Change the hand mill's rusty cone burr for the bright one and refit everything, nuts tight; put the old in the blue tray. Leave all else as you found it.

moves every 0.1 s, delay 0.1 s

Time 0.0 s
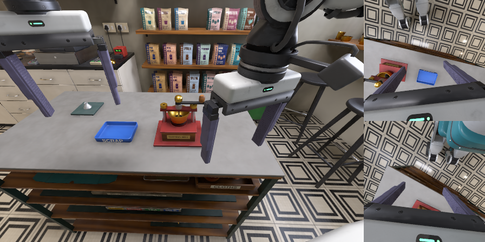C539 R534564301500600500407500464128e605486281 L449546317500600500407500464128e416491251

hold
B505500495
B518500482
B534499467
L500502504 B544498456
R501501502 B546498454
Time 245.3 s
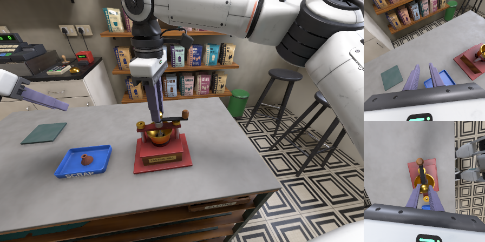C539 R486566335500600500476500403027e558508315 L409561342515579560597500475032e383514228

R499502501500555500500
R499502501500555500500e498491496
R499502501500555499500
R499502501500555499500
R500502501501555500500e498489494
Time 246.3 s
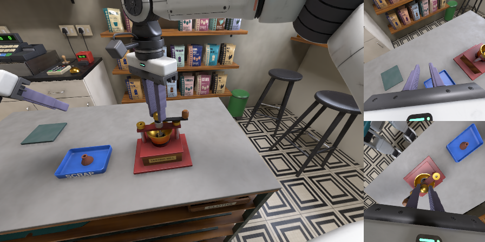C539 R486566335500600500429500571027e556498309 L409561342515579560597500475032e383514229

R500501501500532499500
hold
hold
R500501501500500500500
R500501500
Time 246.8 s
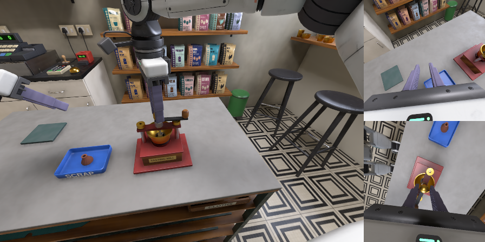C539 R486566335500600500461500592037e555495307 L409561342515579560597500475032e383514228

R500500499500496500500
R500499499500476500500
R500499500500455500500e503507506
R500500500500447500500
R500500500500446500500e502509506
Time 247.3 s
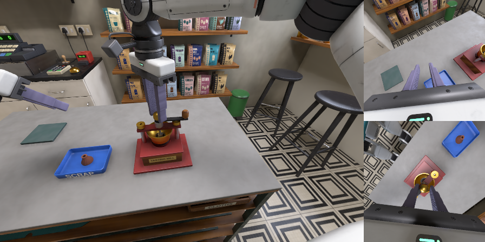C539 R486566335500600500424500565037e556497308 L409561342515579560597500475032e383514228

R500500500500445500500
R500500500500445500500
R500500500500445500500e501508505
R500500500500445500500
R500500500500445500500
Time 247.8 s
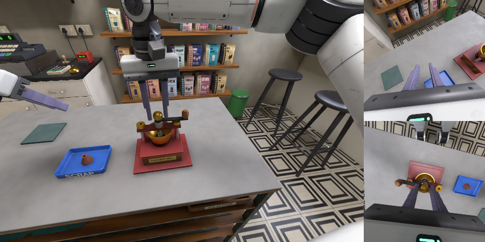C539 R486566335500600500403500477037e557502312 L409561342515579560597500475032e383514228

R500501500500445500500e500509505
R500500500500445500500
R500500500500445500500e499506503
R500500500500445500500
R500500500500445500500
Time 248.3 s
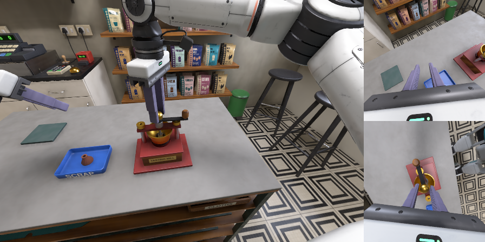C539 R486566335500600500472500404037e558507314 L409561342515579560597500475032e383514228

R500500500500445500500e499507503
R500500500500445500500
R500500500500445500500
R500501500500445500500e499505502
R500500500500445500500
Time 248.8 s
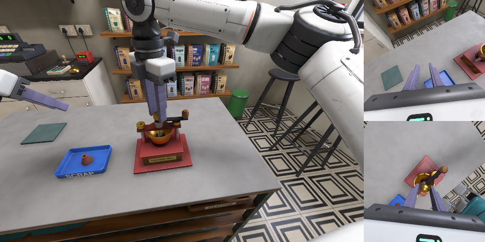C539 R486566335500600500570500428037e557512316 L409561342515579560597500475032e383514228

R500500500500445500500
R500500500500445500500e500506502
R500500500500445501500
R500500500500445501500
R500500500500449500463e499504501
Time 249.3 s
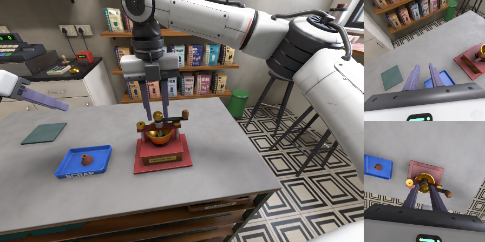C539 R486566335500600500593500535037e557515318 L409562342515579560597500475032e383514228

R500500500500469500500
R500500500500489500500
hold
hold
hold
R500501500500525500500
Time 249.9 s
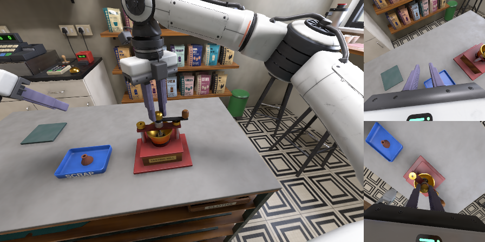C539 R486566335500600500573500569027e557516318 L409561342515579560597500475032e383514228

R500501500500549500500e501496499
R500502500500556500500
R500502500500557500500e501493498
R500502500500558500500
R500502500500557499500
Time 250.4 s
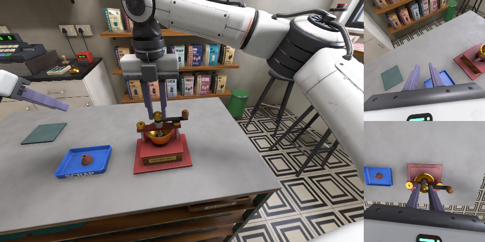C539 R486566335500600500600500495027e557514317 L409562342515579560597500475032e383514228

R500502500500557499500e500492497
R499502500500557500500
R499502500500557499500
R499502500500557499500e499492496
R499502500500557500500
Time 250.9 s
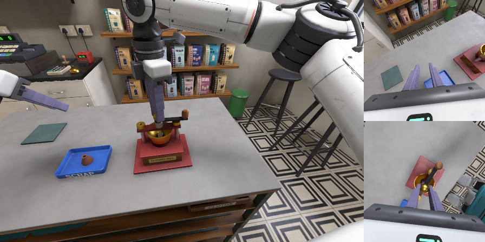C539 R486566335500600500541500409027e558511316 L409562342515579560597500475032e383514229

R499502500500557500500e500491496
R499502500500557500500
R499502501500558500500
R499502501500558500500e499491495
R499502501500557500500
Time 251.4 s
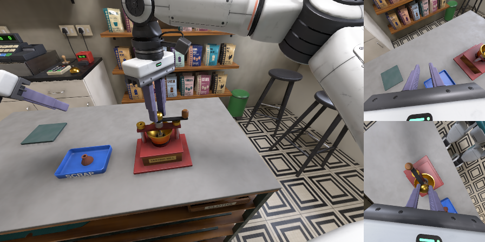C539 R486566335500600500438500422027e558506314 L409562342515579560597500475032e383514229

R499502501500557500500
R499502501500557499500e497489494
R500502501500557499500
R500501500500558500500
R499501500500559500500e497488492
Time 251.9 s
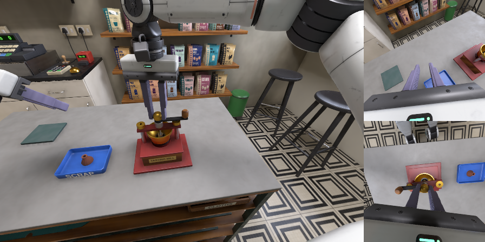C539 R486567335500600500402500518028e557501311 L409562342515579560597500475032e383514229

R499501500500557499500
R499500500501547500500
R500500501500535500500
R500500501500520500500
R500500501500508500500
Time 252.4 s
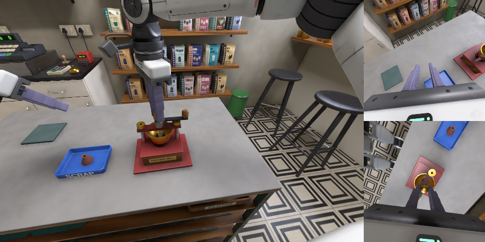C539 R486567335500600500455500589028e556496308 L409562342515579560597500475032e383514228

hold
hold
R499500500500500500513
hold
hold
hold
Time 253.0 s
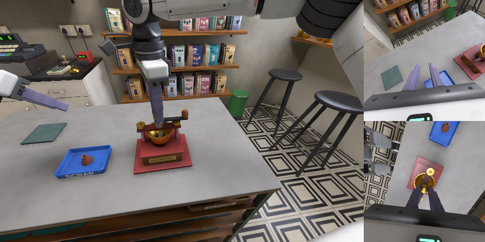C539 R486567335500600500461500592027e556496308 L409562342515579560597500475032e383514228

R500499500
R501491500e499494496
R501482499
R502478496
R506478492500500500520
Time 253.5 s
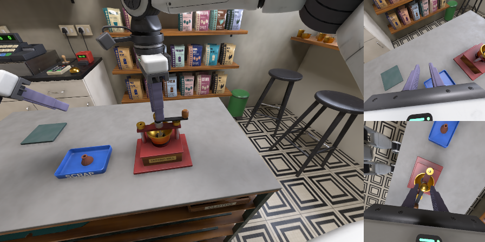C539 R486563335500600500461500592040e555494306 L409562342515579560597500475032e383514228

R516481482
R525486470
R531491464e538486486
R532495462e538488484
R527498468
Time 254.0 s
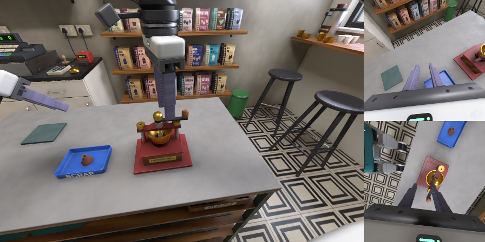C539 R496554323500600500461499592060e568487301 L409562342515579560597500475032e383514228

R520499475
R514500483
R509500490
R504500495
hold
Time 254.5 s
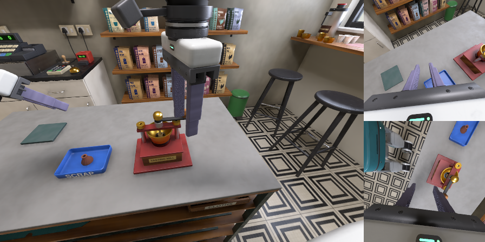C539 R507553311500600500461500592060e581485297 L409561342515579560597500475032e383514228

hold
hold
hold
hold
hold
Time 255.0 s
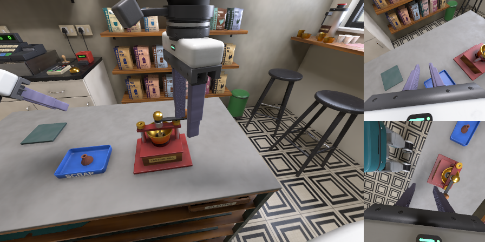C539 R507553310500600500461500592060e581485297 L409561342515579560597500475032e383514228

hold
hold
hold
